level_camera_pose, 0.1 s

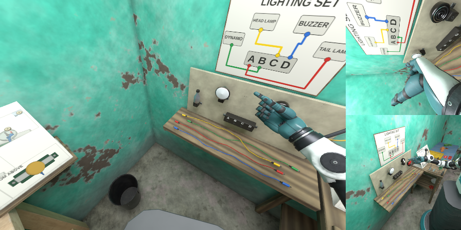R 277 242 338, -74 -43 52, 35 41 84, 72, tips 15 -12 123, 15 106 124, 6 44 74, -10 40 66, -22 39 60. Base. Head 13 41. Camera 648, -1 68 73, 100 1 0
R569560335426457552535541584072t500500500i500500500m500500500r500500500l500500500 B500500500 E500500

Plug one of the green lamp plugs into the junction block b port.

R583558336459429557521553582072m500500501
